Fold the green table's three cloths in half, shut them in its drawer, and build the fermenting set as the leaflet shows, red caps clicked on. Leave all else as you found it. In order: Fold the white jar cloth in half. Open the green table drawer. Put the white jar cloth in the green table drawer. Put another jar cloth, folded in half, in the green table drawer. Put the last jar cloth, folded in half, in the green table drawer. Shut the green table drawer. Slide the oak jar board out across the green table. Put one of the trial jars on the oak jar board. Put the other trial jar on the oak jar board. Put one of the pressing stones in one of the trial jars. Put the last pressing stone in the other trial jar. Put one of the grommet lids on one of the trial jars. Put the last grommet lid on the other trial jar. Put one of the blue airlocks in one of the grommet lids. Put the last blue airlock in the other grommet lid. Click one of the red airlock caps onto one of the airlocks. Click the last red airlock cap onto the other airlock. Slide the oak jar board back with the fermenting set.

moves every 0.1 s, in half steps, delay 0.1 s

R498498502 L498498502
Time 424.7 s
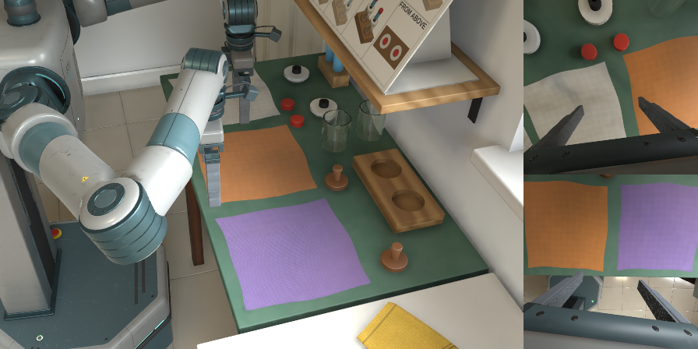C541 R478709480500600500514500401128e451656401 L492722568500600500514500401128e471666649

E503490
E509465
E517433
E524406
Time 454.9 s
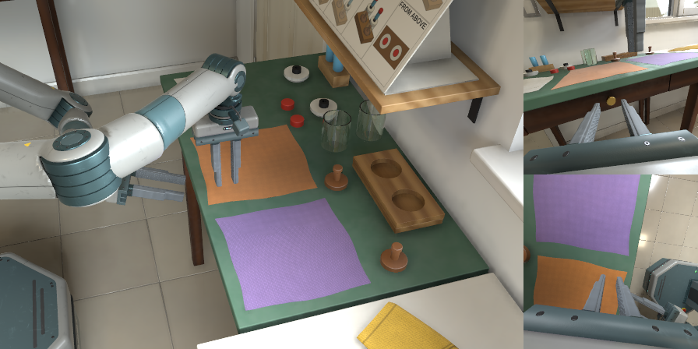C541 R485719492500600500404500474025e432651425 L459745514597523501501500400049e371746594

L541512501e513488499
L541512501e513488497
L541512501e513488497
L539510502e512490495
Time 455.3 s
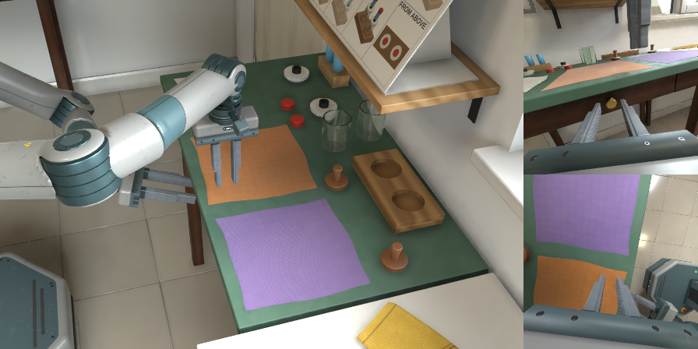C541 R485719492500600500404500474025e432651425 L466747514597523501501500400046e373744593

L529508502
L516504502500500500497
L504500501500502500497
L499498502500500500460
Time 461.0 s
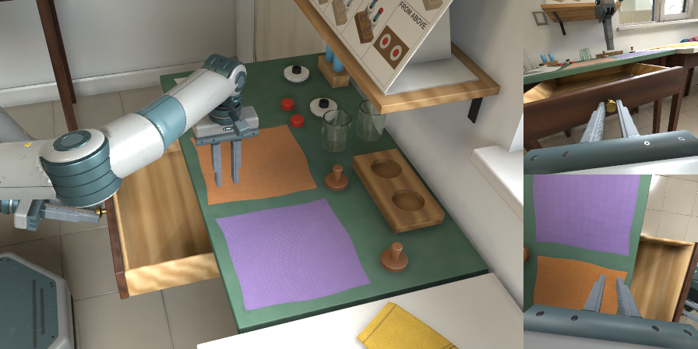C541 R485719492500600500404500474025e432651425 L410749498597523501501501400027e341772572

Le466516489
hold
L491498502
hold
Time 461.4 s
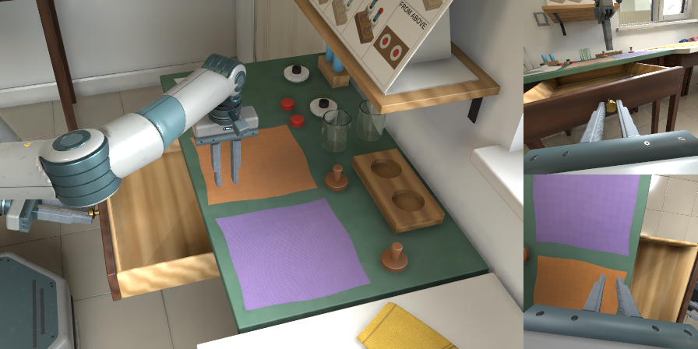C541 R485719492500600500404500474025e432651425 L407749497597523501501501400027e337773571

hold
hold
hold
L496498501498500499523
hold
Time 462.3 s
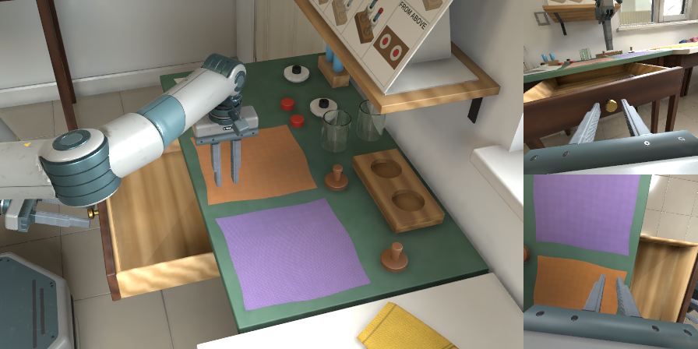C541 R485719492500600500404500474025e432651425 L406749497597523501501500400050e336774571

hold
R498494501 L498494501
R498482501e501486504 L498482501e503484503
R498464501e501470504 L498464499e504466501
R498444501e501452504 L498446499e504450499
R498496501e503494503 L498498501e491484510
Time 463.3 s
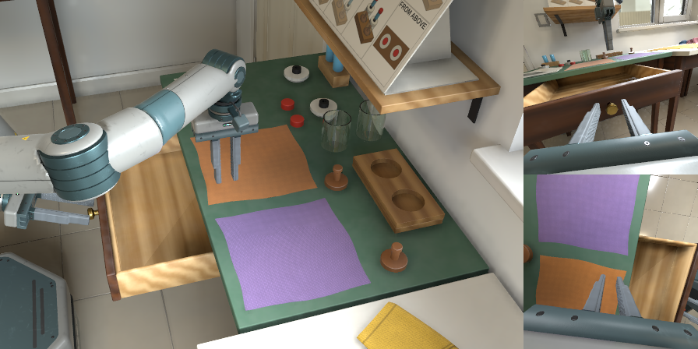C541 R485717492500600500404500474025e432649425 L407747497597523501501500400050e337772570

L496494499501500498500
L499480498500506492500
L499462496498510483500
L500446494499514475500e523488535
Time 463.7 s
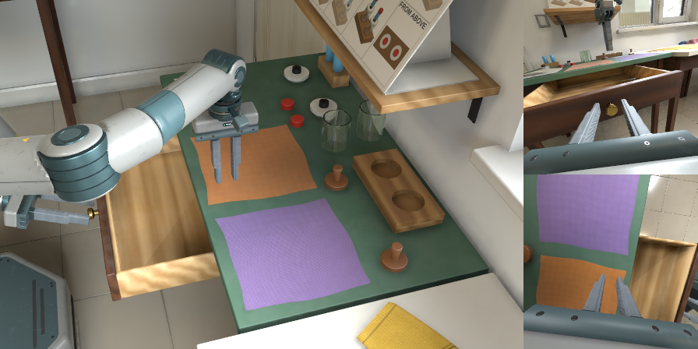C541 R485717492500600500404500474025e432649425 L407745497598520499499500400050e337771572

L498440493499516473500e529484539
L498438493499516473500e531480544
L497440497499518475500e528478549
L498440501496518476500e529476554
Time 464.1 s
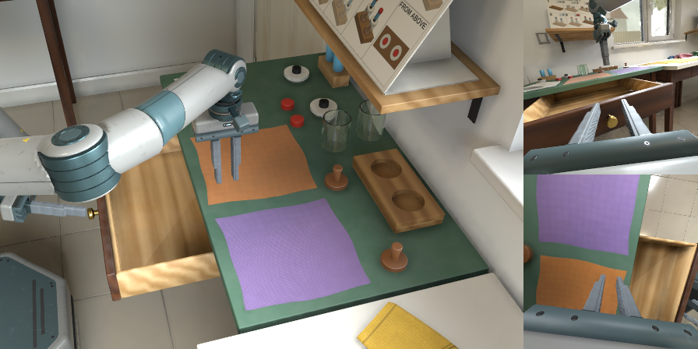C541 R485717492500600500404500474025e432649425 L407737495599508492492500400050e340770576

L501444504498518479497
L520454516
L542466530502502494493
L557476541504496499500e540470536
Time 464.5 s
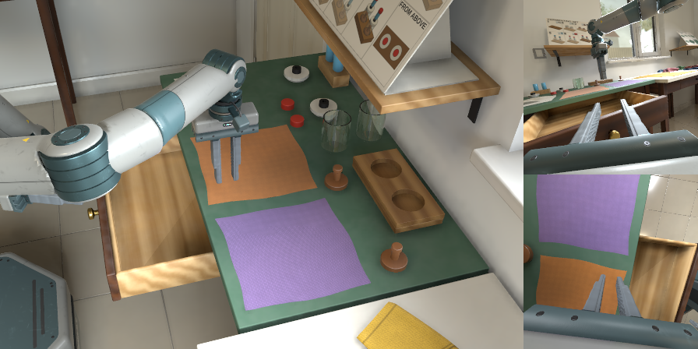C541 R485717492500600500404500474025e432649425 L407729496599497483483500401047e345766584

L564478547508492502497e545466533
L567480550507492504500e544464535
L567480552509492507500e543464533
L560486552513492514500e543462531
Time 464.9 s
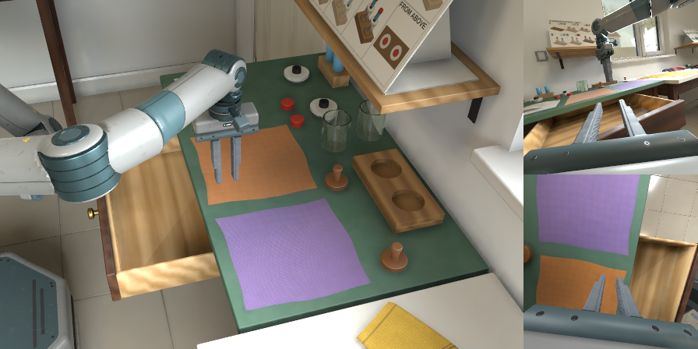C541 R485717492500600500404500474025e432649425 L417725503599498486486503401040e351761589

L552490554516494523496e546458527
L543494555519496528500e549452526
L538496556522496533500
L538496556522496533500
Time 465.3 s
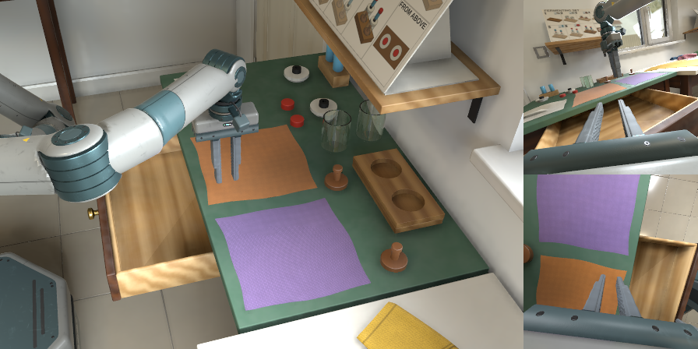C541 R485717492500600500404500474025e432649425 L427724511599509489489510401036e358755594

L538494556524496534496
L537496556524496534500
L536496558523496535500e552440521
L534496557521496535500e550438520
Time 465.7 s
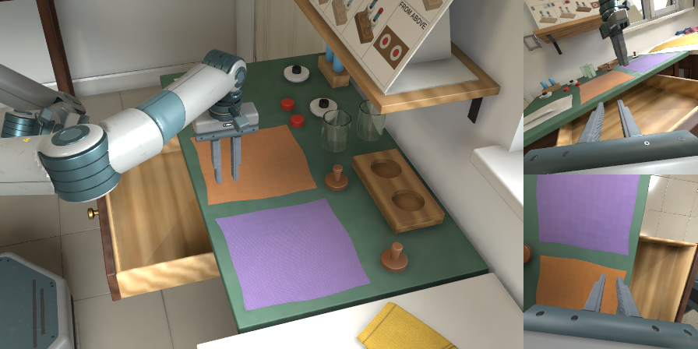C541 R485717492500600500404500474025e432649425 L434723521595530494487522403032e368745598

R498498501 L532494557521498535500
R493498509 L524492550524504534500
R491498516 L515490544526512534497
R487498523 L508488539528518535500
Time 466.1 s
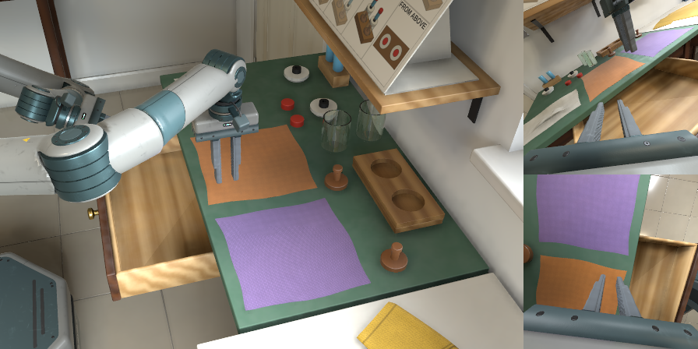C541 R485717492500600500404500474025e432649426 L439723530588548499482531407032e375735602

R487498525 L504488536528520535500
R487498525 L502488538528520535500e534420541
R489498526 L502488538526522534500e532406548
R489498526 L502488538526522534500e531394554
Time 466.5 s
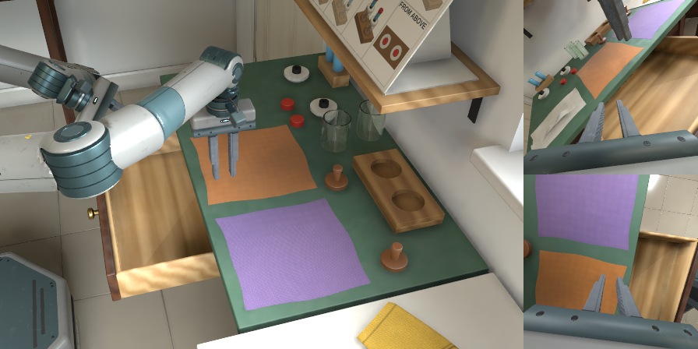C541 R484717495500600500404500474025e433649427 L440722535579562499468539414029e380727605

R489498526 L502486538526522534500e527388553
R487498525 L500486537528522535500e524386548
R487498523 L498486537526520532500e520388541
R491498518 L498490529518514524500e513418528
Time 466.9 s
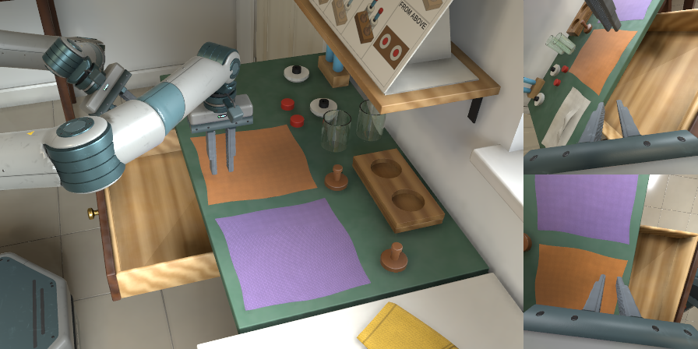C541 R482717500500600500404500474025e433649430 L441720541564577501448544427029e385705615

hold
R496498505
hold
hold
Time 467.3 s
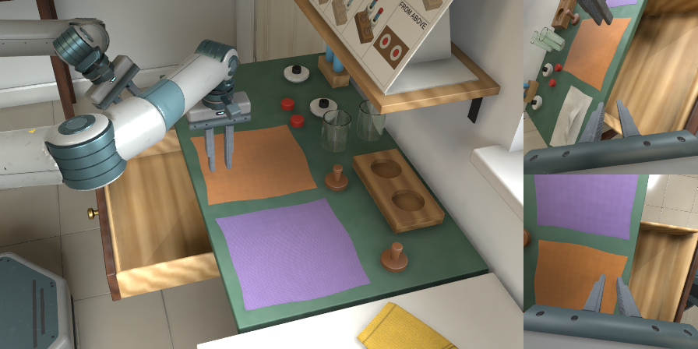C541 R481717502500600500404500473025e433649431 L441719544557582503441544432029e386699617

hold
R493500527 L506500531502506509500e483472539
R487504555 L513502559503514518500e468444570
R480506580 L518504586504518524500e459436580
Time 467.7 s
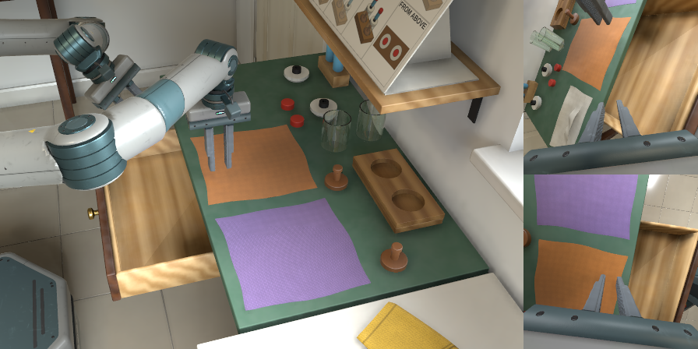C541 R481717502500600500404500474025e433649432 L441719545557582503440544433029e386698618

R478508589499500502500 L517506596503520528500
R478506589 L519504597503522528500
R480506588499500502503 L519504597503522528500
R480506588 L519504597503522528500
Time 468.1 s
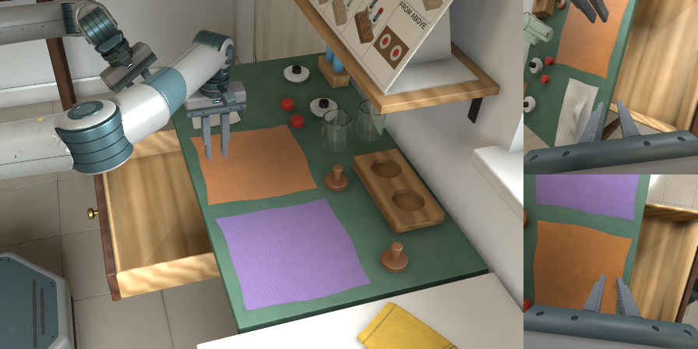C541 R478719516499600500404499474025e434649443 L444721559544590500428536441029e379689630

R480508588 L519502598505522528500
R478508589500500500500 L519502598505522528500
R478508589 L519502597505520528500
R480508588 L519504597505520528500
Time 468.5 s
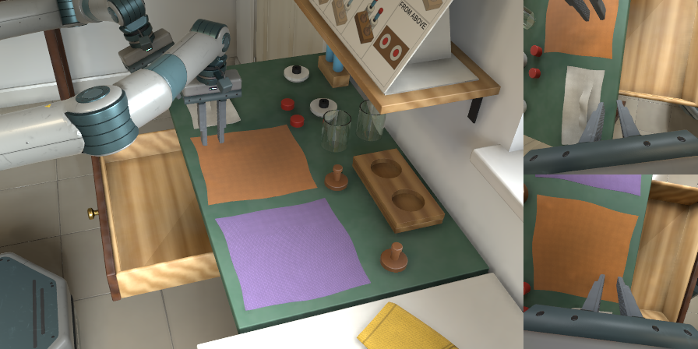C541 R475720530498600499404498474028e435651456 L448721575529596497416524451029e375686636

R480508588500500500500 L519504598505520526500
R480506588 L519502598505522526500e504456501
R479506590 L519502598505522526500e510452494
R480506588501500502500 L519500598505522526500e519454484
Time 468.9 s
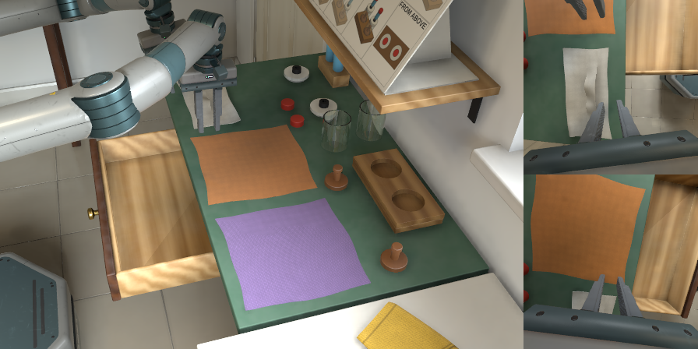C541 R473722544498600499404497474028e433652470 L451723591513599497408511462029e374682637

R479506583 L516500592505520526500e525456476
R484506558 L512500568503514519500e520466479
R489502532
R495498509501500498500
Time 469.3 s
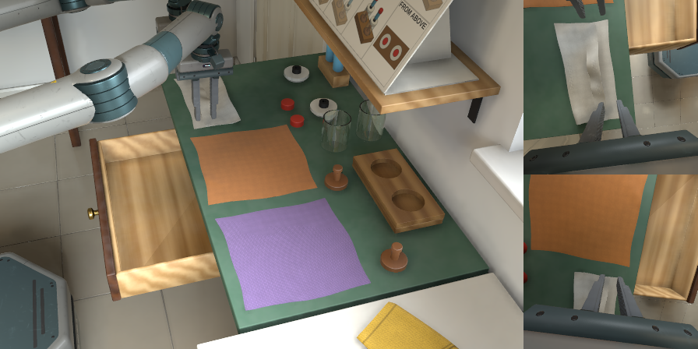C541 R470723558496600499404496474028e429655484 L454723606498600498404498472029e377674635

hold
L498496499502500499500
hold
hold
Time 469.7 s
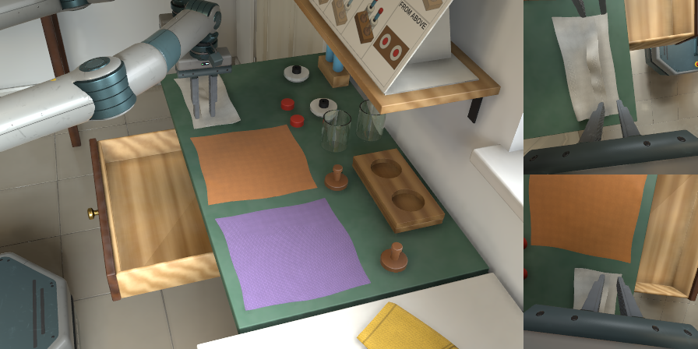C541 R469723559497600499404497474028e429655485 L454723607497600498404496474029e377673634

L499498498
hold
L499498496
L500498494
hold
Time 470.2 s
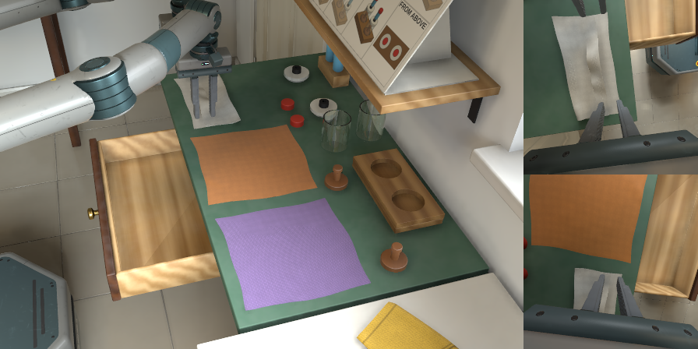C541 R469723559497600499404497474028e429655485 L454723607497600499404497474029e377673634

R499498496
hold
hold
hold
hold
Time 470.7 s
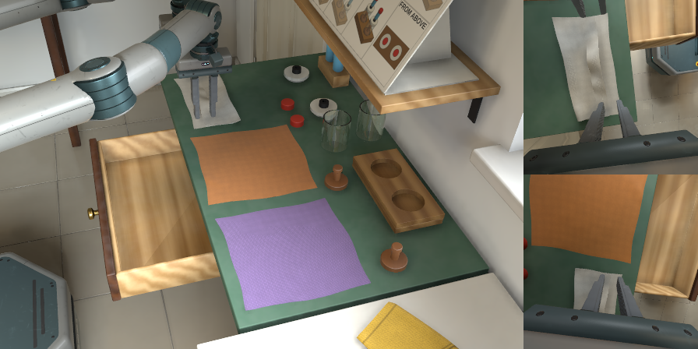C541 R469723559497600499404497474028e429655485 L455723607497600499404497474029e377673634

B506501500
B517503500
B529506499
B536507499
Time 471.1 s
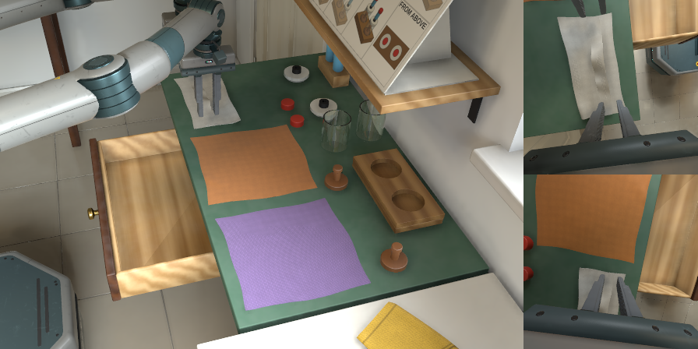C541 R473722561497600499404497474028e432655487 L458722609497600499404497474029e380673636

B537507499
L497496497 B533507500
B524505500
B511502500
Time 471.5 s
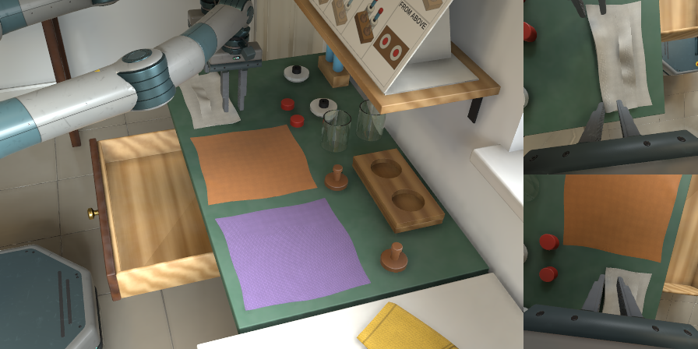C541 R488724568497600499404496474028e446655494 L474724616497600499404496474029e395673643

hold
hold
L499496498
hold
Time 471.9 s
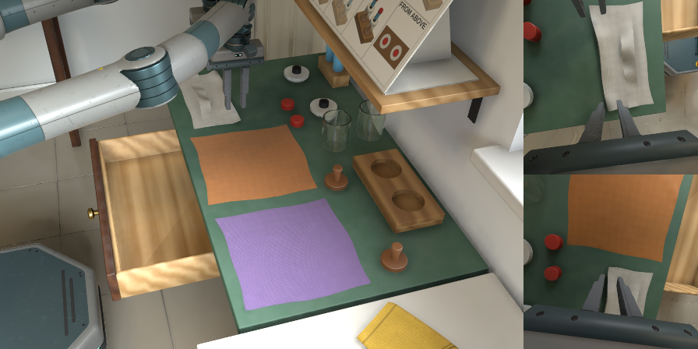C541 R489722568497600499404497474028e448654494 L474722616497600499404497474029e397673644

hold
hold
hold
hold
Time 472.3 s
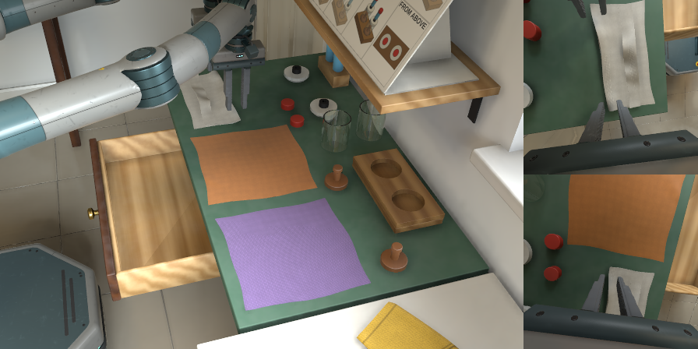C541 R489723568497600499404497474028e448655495 L475723616497600499404497474029e397673644

hold
hold
R497510497 L499510498
R495522495 L499522496
R496532493 L501532496
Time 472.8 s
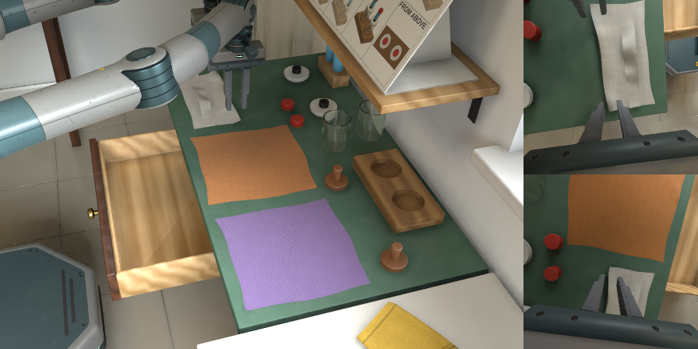C541 R489724568497600499404497474028e448655495 L474724616497600499404497474029e397673644

R498534493 L501534496
R497528495 L501528496
R497520497 L499520498
R497514497 L499514498
